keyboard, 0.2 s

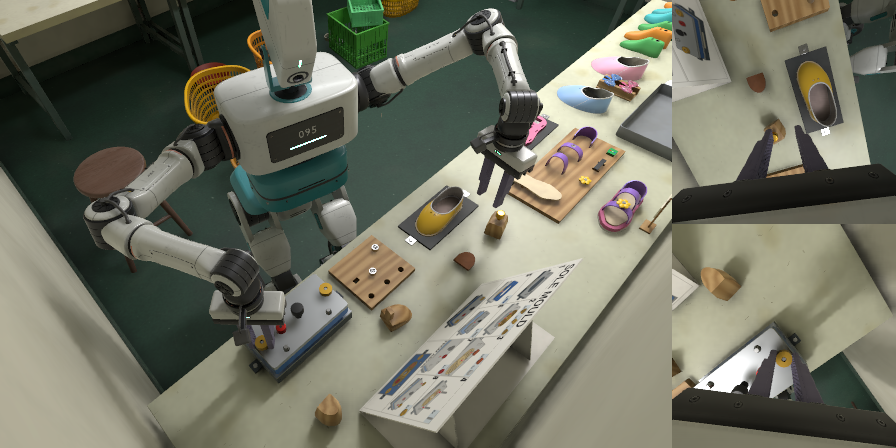R -185 874 404, 0 100 0, -100 0 4, 27. L 344 821 747, 1 100 0, -56 0 83, 40. Base. Camera 954, -3 77 63, 100 4 0

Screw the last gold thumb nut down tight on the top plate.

R> e11 x27
